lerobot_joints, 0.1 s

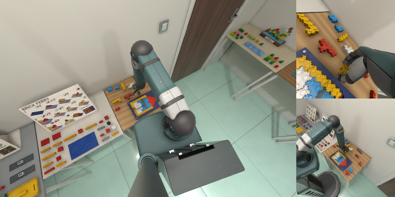R joints -14 67 109 -22 -7, 505 122 67, -16 -11 -98, 93 33 -19, 39, tips 16 18 124, 21 72 125, 4 72 126. Torso joints 825. Base. Camera -2 157 994, 40 -11 -91, -27 -96 0
{"j1.pos": -14.0, "j2.pos": 67.3, "j3.pos": 108.6, "j4.pos": -22.2, "j5.pos": -6.8, "grip.pos": 40, "thumb_x.pos": 16.3, "thumb_y.pos": 18.3, "thumb_z.pos": 123.7, "index_x.pos": 20.6, "index_y.pos": 72.4, "index_z.pos": 125.2, "middle_x.pos": 3.6, "middle_y.pos": 71.6, "middle_z.pos": 126.2, "t1.pos": 824.9, "forward.pos": 0.0, "left.pos": 0.0, "turn_left.pos": 0.0}

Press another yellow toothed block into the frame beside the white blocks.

{"j1.pos": -18.0, "j2.pos": 64.9, "j3.pos": 106.6, "j4.pos": -7.7, "j5.pos": -28.9, "grip.pos": 25, "thumb_x.pos": 16.1, "thumb_y.pos": 28.9, "thumb_z.pos": 122.0, "index_x.pos": 20.4, "index_y.pos": 69.1, "index_z.pos": 124.6, "middle_x.pos": 4.0, "middle_y.pos": 67.0, "middle_z.pos": 124.8, "t1.pos": 824.8, "forward.pos": 0.1, "left.pos": 0.0, "turn_left.pos": 0.0}
